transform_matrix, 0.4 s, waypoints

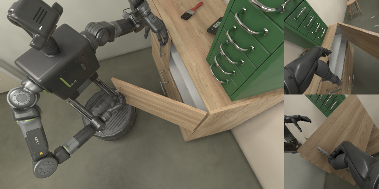R 245 96 47, -56 82 -8, 83 56 1, 0, tips 14 40 123, 17 50 124, 4 47 123, -12 53 121, -28 55 110. L 312 402 274, 0 0 -100, -100 0 0, 96, tips 15 12 123, 21 -106 124, 4 -106 125, -13 -107 122, -28 -104 102. Camera 694 -82 830, -37 29 -88, 78 61 -12
right matrix: -0.053 0.826 -0.561 0.245 0.057 0.564 0.824 0.096 0.997 0.012 -0.077 0.047; gripper: 0.000; thumb: 0.014 0.040 0.123; index: 0.017 0.050 0.124; middle: 0.004 0.047 0.123; ring: -0.012 0.053 0.121; little: -0.028 0.055 0.110
left matrix: 0.000 -1.000 0.000 0.312 -1.000 0.000 -0.004 0.402 0.004 0.000 -1.000 0.274; gripper: 0.096; thumb: 0.015 0.012 0.123; index: 0.021 -0.106 0.124; middle: 0.004 -0.106 0.125; ring: -0.013 -0.107 0.122; little: -0.028 -0.104 0.102

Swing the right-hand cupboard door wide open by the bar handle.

right matrix: -0.040 0.857 -0.514 0.289 0.056 0.515 0.855 -0.008 0.998 0.005 -0.068 0.046; thumb: 0.019 0.067 0.111; index: 0.020 0.037 0.120; middle: 0.005 0.044 0.121; ring: -0.012 0.050 0.120; little: -0.028 0.050 0.109
left matrix: 0.000 -1.000 -0.002 0.312 -1.000 0.000 -0.003 0.402 0.003 0.002 -1.000 0.274
